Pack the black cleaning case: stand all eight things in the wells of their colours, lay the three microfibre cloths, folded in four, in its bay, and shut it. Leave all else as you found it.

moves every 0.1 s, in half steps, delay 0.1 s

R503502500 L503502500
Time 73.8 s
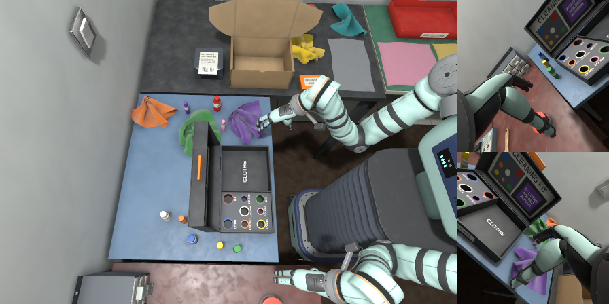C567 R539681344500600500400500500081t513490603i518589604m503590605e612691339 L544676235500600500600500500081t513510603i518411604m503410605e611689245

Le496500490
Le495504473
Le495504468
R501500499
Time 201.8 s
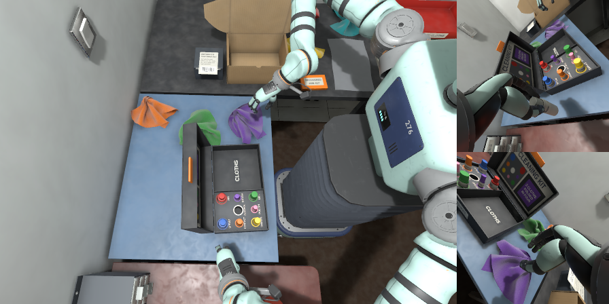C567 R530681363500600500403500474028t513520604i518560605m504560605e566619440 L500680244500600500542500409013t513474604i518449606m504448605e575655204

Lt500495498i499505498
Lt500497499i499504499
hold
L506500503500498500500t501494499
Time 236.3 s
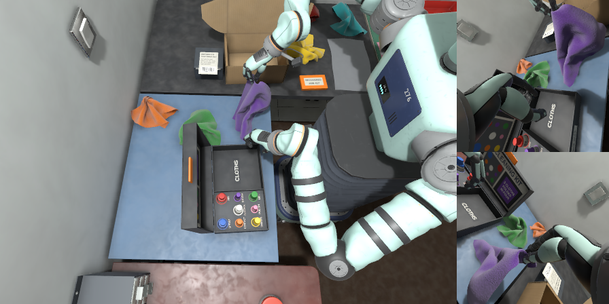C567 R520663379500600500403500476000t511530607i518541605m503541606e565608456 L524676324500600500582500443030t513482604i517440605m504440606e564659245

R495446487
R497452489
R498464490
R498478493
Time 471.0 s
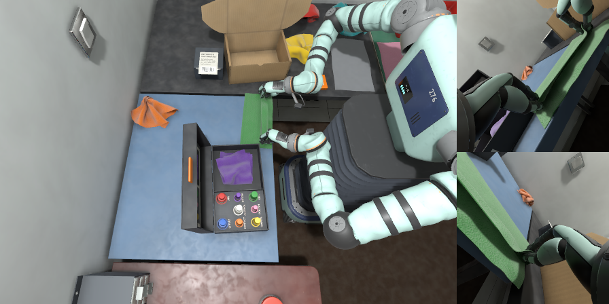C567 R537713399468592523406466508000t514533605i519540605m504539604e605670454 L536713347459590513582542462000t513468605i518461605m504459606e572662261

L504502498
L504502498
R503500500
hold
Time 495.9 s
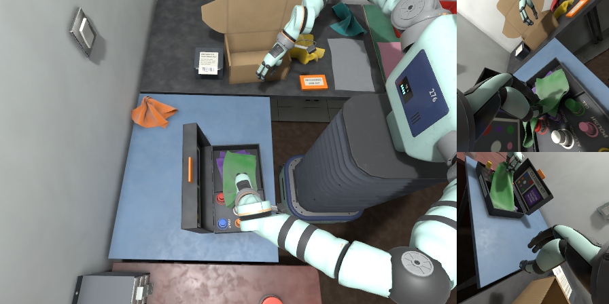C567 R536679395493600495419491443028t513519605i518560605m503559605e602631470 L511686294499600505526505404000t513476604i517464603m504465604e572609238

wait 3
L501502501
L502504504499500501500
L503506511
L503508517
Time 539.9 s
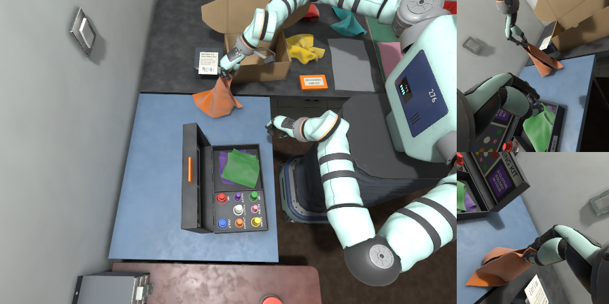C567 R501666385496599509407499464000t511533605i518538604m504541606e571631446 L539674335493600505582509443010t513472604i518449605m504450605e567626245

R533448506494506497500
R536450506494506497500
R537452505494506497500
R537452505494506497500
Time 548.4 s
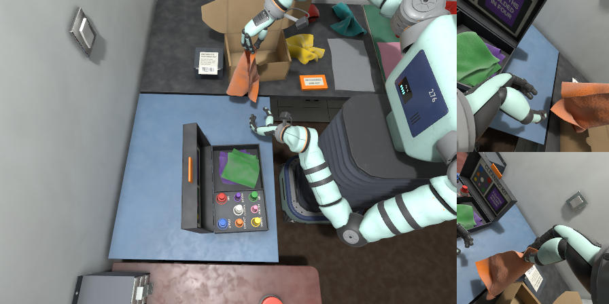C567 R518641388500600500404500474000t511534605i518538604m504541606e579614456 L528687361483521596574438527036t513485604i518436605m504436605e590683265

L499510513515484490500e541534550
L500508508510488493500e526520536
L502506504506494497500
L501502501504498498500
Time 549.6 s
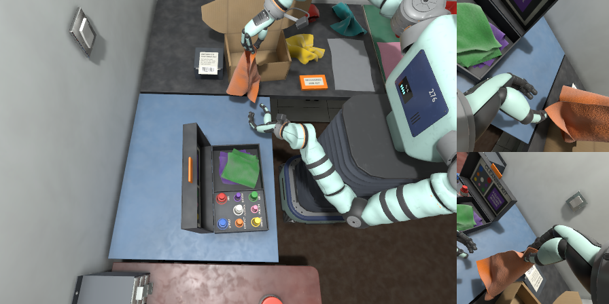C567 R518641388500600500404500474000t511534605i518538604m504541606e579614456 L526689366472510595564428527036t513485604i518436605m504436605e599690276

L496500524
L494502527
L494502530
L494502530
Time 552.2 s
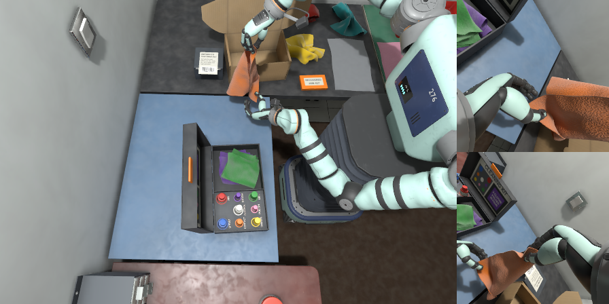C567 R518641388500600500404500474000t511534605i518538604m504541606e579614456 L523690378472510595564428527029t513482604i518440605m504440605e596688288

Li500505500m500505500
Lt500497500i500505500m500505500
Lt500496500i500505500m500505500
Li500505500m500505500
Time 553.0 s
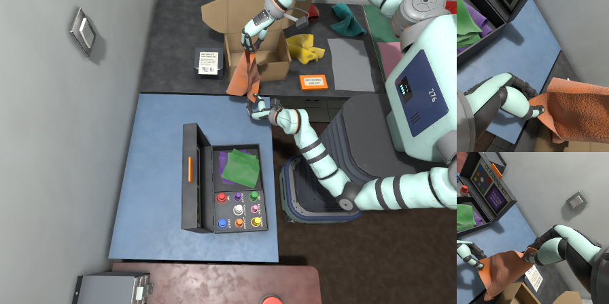C567 R518641388500600500404500474000t511534605i518538604m504541606e579614456 L523690378472510595564428527010t513474604i518451605m504451605e596688288

Lt500496500i500506500m500505500
Lt500496500i500506499m500505500
Lt500496500i500506499m500505500
Lt499496500i500505498m500505500
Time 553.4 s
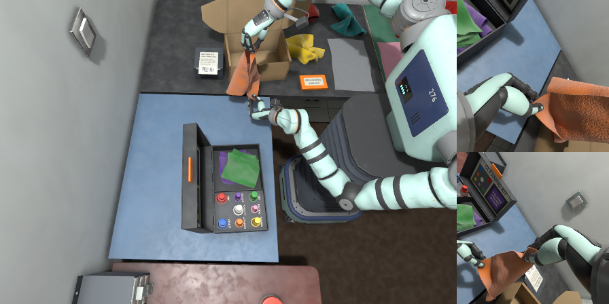C567 R518641388500600500404500474000t511534605i518538604m504541606e579614456 L523690378472510595564428527000t513470604i518457606m504457605e596688288

Lt499495500
Lt500494500
Lt500492497i499505498m500503498
Lt502482493i498510495m501507496
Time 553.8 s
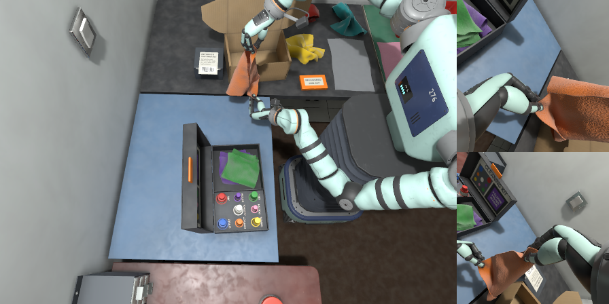C567 R518641388500600500404500474000t511534605i518538604m504541606e579614456 L523690378472510595564428527000t513469606i518461604m503460606e596688288

Lt503473488i497515492m501510494
Lt503472487i497515492m501510494
hold
hold
hold
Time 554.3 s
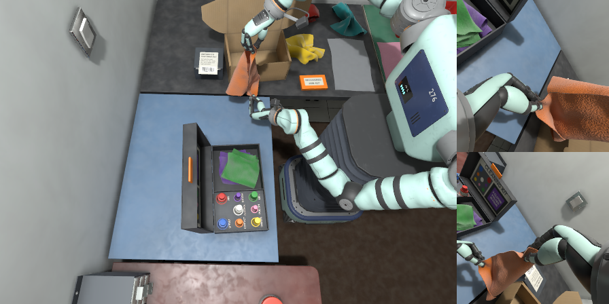C567 R518641388500600500404500474000t511534605i518538604m504541606e579614456 L523690378472510595564428527000t513467605i518462604m503462605e596688288

hold
hold
hold
hold
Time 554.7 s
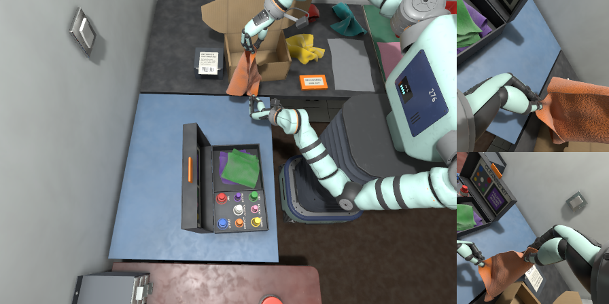C567 R518641388500600500404500474000t511534605i518538604m504541606e579614456 L523690378472510595564428527000t513467605i518462604m503462605e596688288

hold
hold
hold
hold
hold
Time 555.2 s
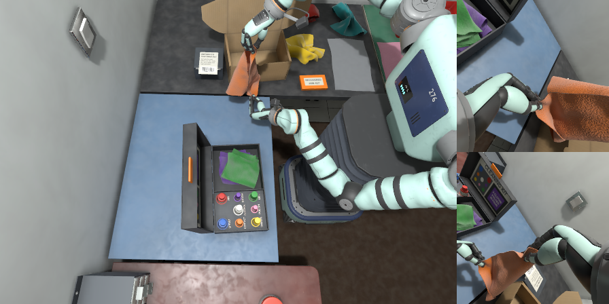C567 R518641388500600500404500474000t511534605i518538604m504541606e579614456 L523690378472510595564428527000t513467605i518462604m503462605e596688288

hold
hold
hold
hold
hold
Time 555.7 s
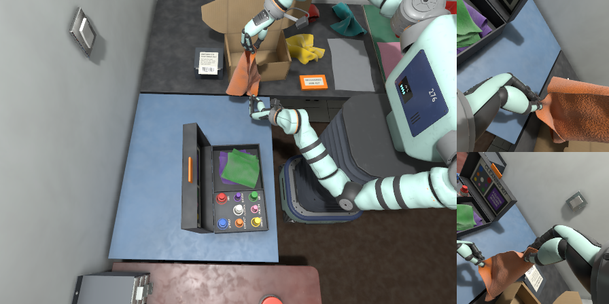C567 R518641388500600500404500474000t511534605i518538604m504541606e579614456 L523690378472510595564428527000t513467605i518462604m503462605e596688288

hold
hold
hold
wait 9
L501500496499500501500e490494493
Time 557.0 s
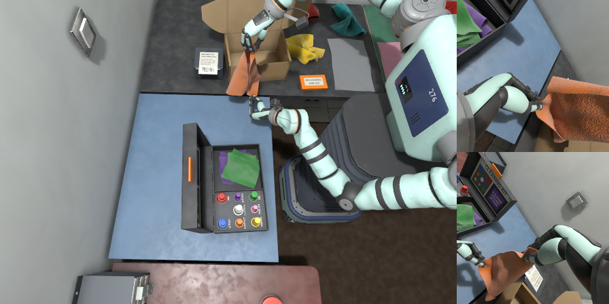C567 R518641388500600500404500474000t511534605i518538604m504541606e579614456 L523690378472510595564428527000t513467605i518462604m503462605e596688288

R506500500 L503498491494504503500e487492488
R507500501500502500500 L505496489492508506500e483492483
R507498504 L505492486487512507500e478488476
R510498507500502500500 L504490482483516509500
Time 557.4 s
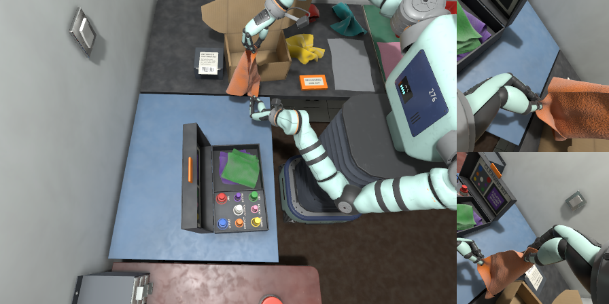C567 R519641389500600500403500474000t511534605i518538604m504541606e580614456 L523689377475513596567431527000t513467605i518462604m503462605e594687285

R513500507 L505488480480518512500
R513500507500504500500 L507486479480520512500
R512500508 L507486479480520512500
R512500508500502500500 L505484480480518512500
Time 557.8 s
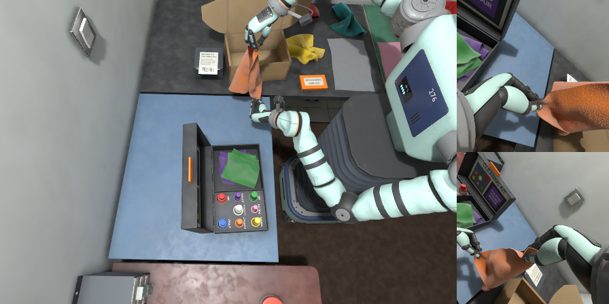C567 R521641391500600500403500477000t511534605i518538604m504541606e582613458 L524686373487527595577442527000t512467605i518462604m503463605e588684279

R512500508500502500500 L505484480480518512500
R513502507500502500500 L505484480480520512500
R513504507501502499500 L505484480480520512500
R513504507501504499500 L505484480480518512500
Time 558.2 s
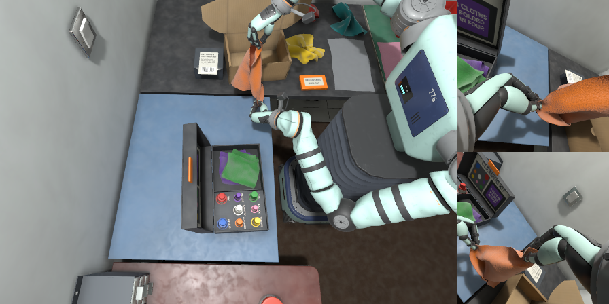C567 R523641393500600500403500478000t511534605i518538604m504541606e585612460 L526683369496539592584452524000t512467605i518462604m503463604e583678273

R513504507 L507482481480518512500
R511504505500502500500 L507482481480518512500
R511504505 L507482481480520512500e470460479
R513504504500502500500 L507482484480520512500
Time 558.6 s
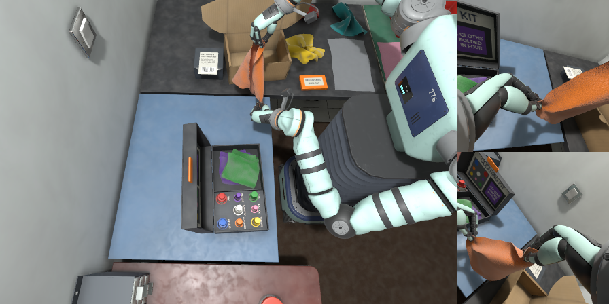C567 R525642395500600500402500480000t511534605i518538604m504541606e587612462 L527679364505555583592465517000t512466605i518462604m503463604e578672268

R513504504500504500500 L507482484479518510500
R513504504 L507482484479518510500
R513506504500502500500 L508482486482520510500
R513508504500502500500 L508482486482518510500
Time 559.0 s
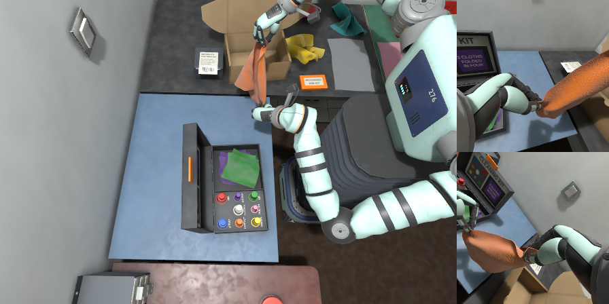C567 R528643396500600500402500482000t511534605i518538604m504541606e589611463 L528676361512568572596475508000t512466604i518462604m503463604e572664264

R513508504500502500500 L511482486480518512500
R513510504500504500500 L511482486480520512500
R511512503 L511484486480518512500
R511512503500502500500 L511484486480518512500
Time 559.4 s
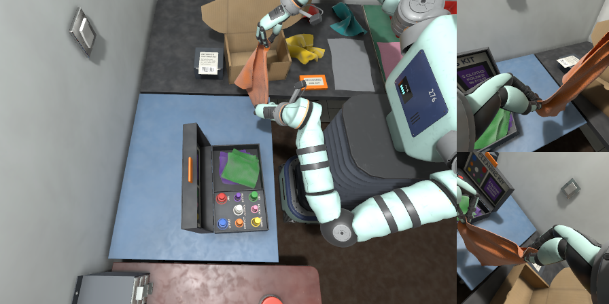C567 R530644397500600500401500484000t511534605i518538604m504541606e591611465 L530672358515578561598483499000t512466604i518462604m503463604e569657262

R513512504 L512482487479520510500
R513514504501502501500 L512480487479518510500
R511514503501504501500 L511480488480518512500
R513514501 L511482488480520512500
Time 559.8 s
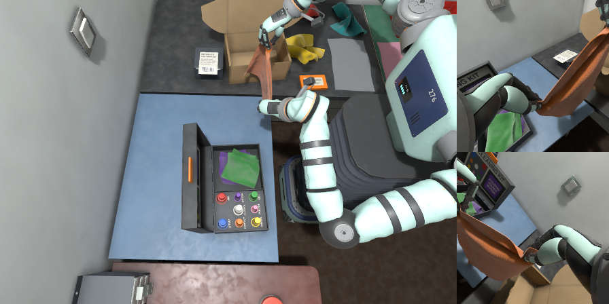C567 R532648398500600500401500486000t511534605i518538604m504541606e593612466 L533668354515589544599491486000t512466604i518462604m503463604e565649261

R513516501501502499500 L511482488480518512500
R511516500501502499500 L513480490479518513500
R511514500500504500500 L513480490479518510500
R513514498 L513482490479520510500
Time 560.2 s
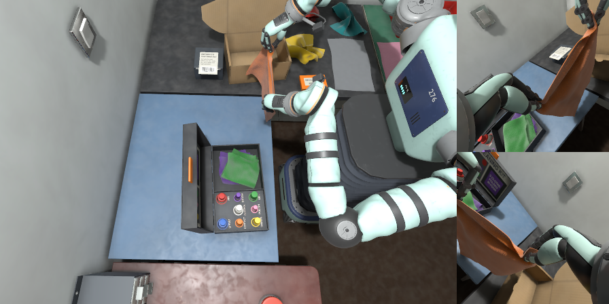C567 R534651399500600500401500488000t511534605i518538604m504542606e594612467 L535663352511595528596497472000t512465604i518462604m503463604e563642261

R513516498500502500500 L514482491480520512500
R513516498 L514480491480518512500
R511514497500502500500 L513480493479518510500
R510514498501504499500 L511484494482516510500
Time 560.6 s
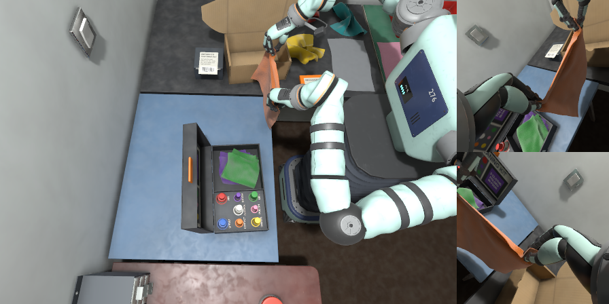C567 R537654398500600499401500489000t511534605i518538604m504542606e595613467 L537659350506599511591500459000t512465604i518461604m503463605e560635262

R508512500 L511488494485514510500
R507508498 L508492494489510506500
R504506498501500501500 L506496494493506502500
L503498494
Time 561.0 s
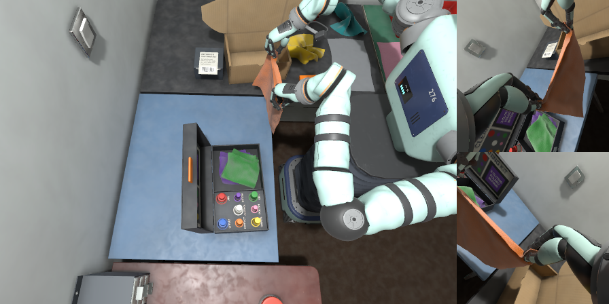C567 R538656398501600499400500491000t511534605i518538604m504542606e595614467 L539656350501600501587500451000t512465604i519461605m503463605e559629264

R503502500
L501502496
hold
hold
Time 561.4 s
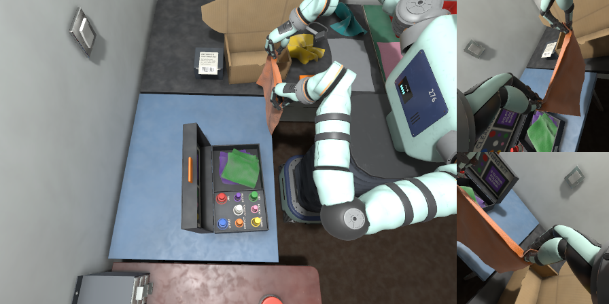C567 R538656398500600499400500491000t511534605i518538604m504542606e595614467 L539656350501600500587500450000t512465604i519461605m503463605e559629264

hold
hold
hold
hold
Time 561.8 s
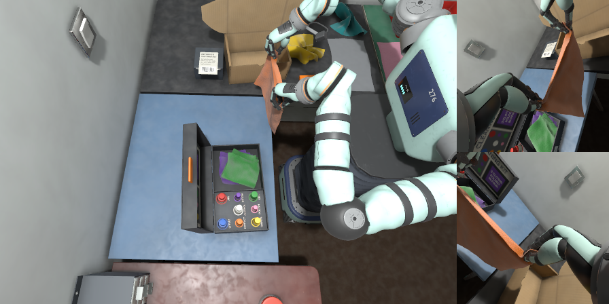C567 R538656398500600499400500491000t511534605i518538604m504542606e595614467 L539656350501600500587500450000t512465604i519461605m503463605e559629264

hold
hold
hold
hold
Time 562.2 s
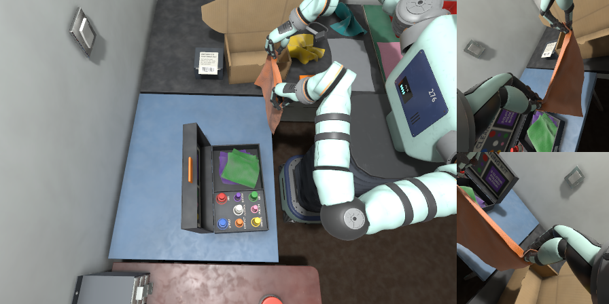C567 R538656398500600499400500491000t511534605i518538604m504542606e595614467 L539656350501600500587500450000t512465604i519461605m503463605e559629264

hold
hold
hold
hold
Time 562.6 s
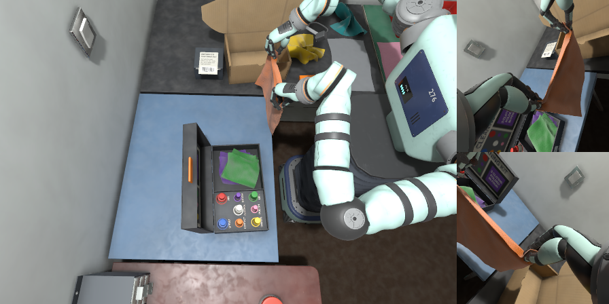C567 R538656398500600499400500491000t511534605i518538604m504542606e595614467 L539656350501600500587500450000t512465604i519461605m503463605e559629264

hold
hold
hold
hold
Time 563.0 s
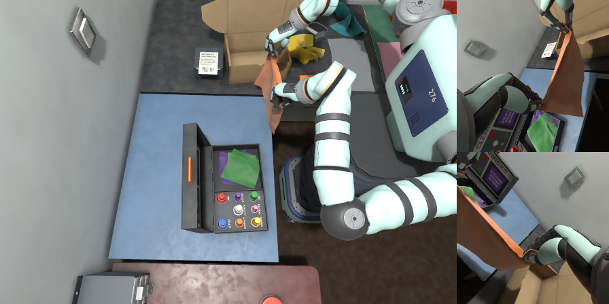C567 R538656398500600499400500491000t511534605i518538604m504542606e595614467 L539656350501600500587500450000t512465604i519461605m503463605e559629264

hold
hold
R503500503
R503500506t504522491i498490495m500491495
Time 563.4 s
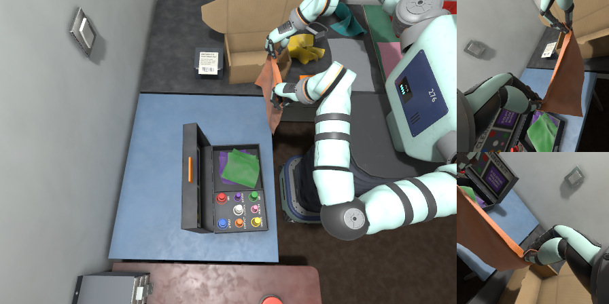C567 R538656398500600499400500491000t511534605i518538604m504542606e595614467 L539656350501600500587500450000t512465604i519461605m503463605e559629264

R502502507t503517493i498492496m499493496
Rt503514495i499494498m499494497
R500500506t502512496i499495498m498494497
R502500507t502510497i498497499m500495498
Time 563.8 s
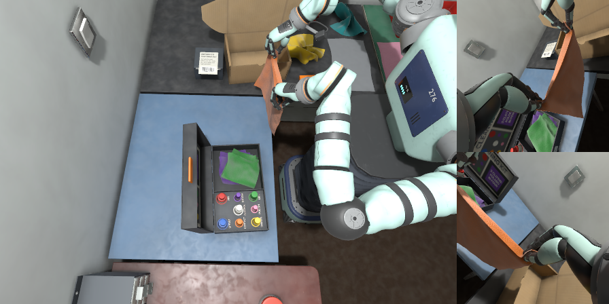C567 R538656399500600499400500491000t512534605i519538604m503541606e596614468 L539656350501600500587500450000t512465604i519460605m503463605e559629265

Rt501509498m501496498
R502500507t501508498i498497499m501496498
hold
R502500507 L501502496499500501500
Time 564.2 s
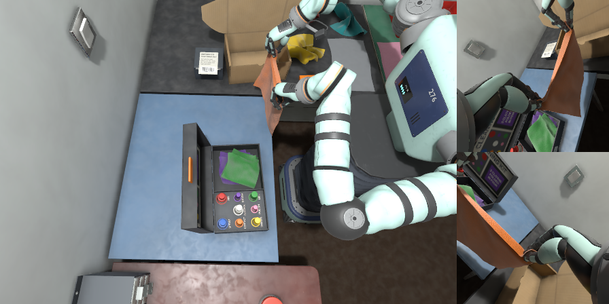C567 R538656400500600499400500491000t511534605i518539605m503542607e597614468 L539656350501600500587500450000t513464604i519459605m503463605e559629265

R502500507t502507498 Li496519490
R502502507i499497499 L501502493
hold
Lt502478489
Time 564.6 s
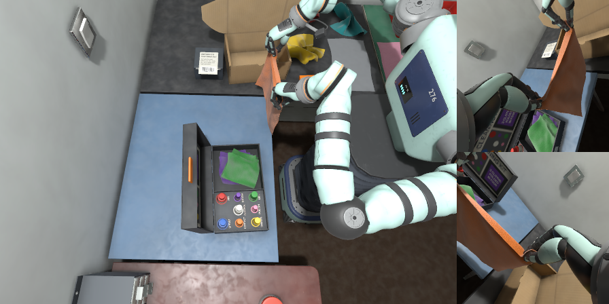C567 R538656400500600499400500491000t511534605i518539605m503542607e598614469 L539656350500600500587500450000t514463604i519458606m503463605e559629265

Rt502506498
R500500506
hold
hold
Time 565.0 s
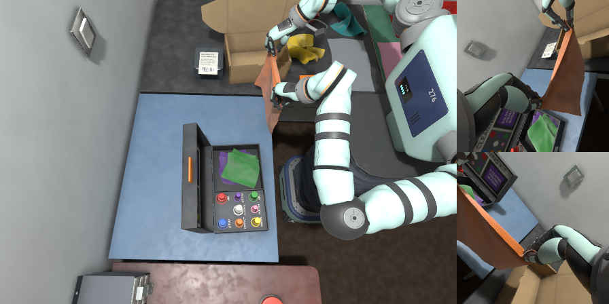C567 R538656400500600499400500491000t511534605i518539605m503542607e598613469 L539656350500600500587500450000t514463604i519458606m503463605e559629265

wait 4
Rt501506499i499498499
hold
hold
hold
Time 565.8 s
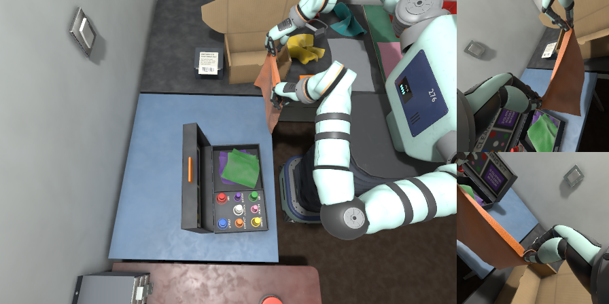C567 R538656400500600499400500490000t511534606i518539605m503542607e598613469 L539656350500600500587500450000t514463604i519457606m503463605e559629265

hold
hold
hold
hold
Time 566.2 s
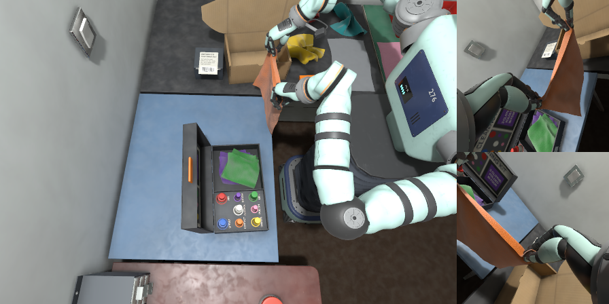C567 R538656400500600499400500490000t511534606i518540605m503542607e598613469 L539656350500600500587500450000t514463604i519457606m503463605e559629265

hold
hold
Rt502505498
hold
R502500507
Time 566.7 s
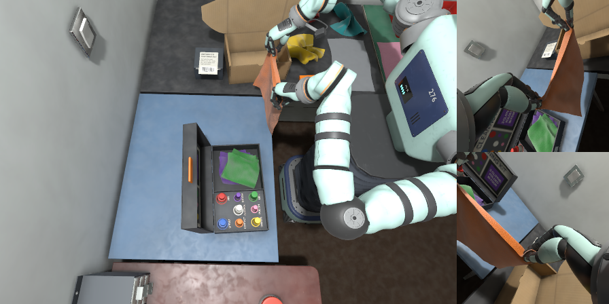C567 R538656400500600499400500490000t511534606i518539605m503542607e598613469 L539656350500600500587500450000t514463604i519457606m503463605e559629265

Ri500498499
R502500507
R502500507
R502500507
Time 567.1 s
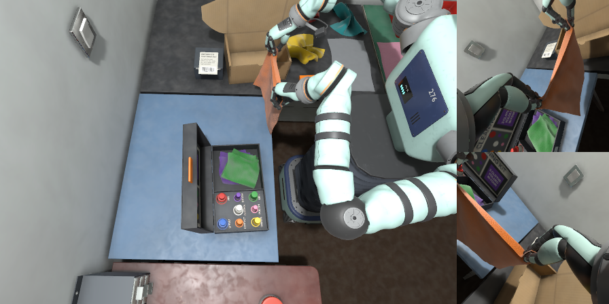C567 R538656401500600499400500490000t511533605i518539604m503542607e598613469 L539656350500600500587500450000t514463604i519457606m503463605e559629265

R502498507
hold
R499500507
hold
